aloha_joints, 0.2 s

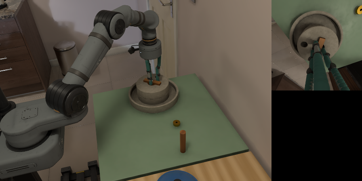R joints -4 -38 53 64 -21 74 3, 564 332 885, 0 0 -100, 32 -95 0, 30. Torso joints 732. Camera 363 -666 1593, 9 80 -60, 97 -19 -11
[-0.077, -0.667, 0.921, 1.123, -0.360, 1.296, 0.051, 0.23, 0.732]

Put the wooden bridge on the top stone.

[-0.076, -0.667, 0.921, 1.124, -0.359, 1.296, 0.051, 0.31, 0.732]
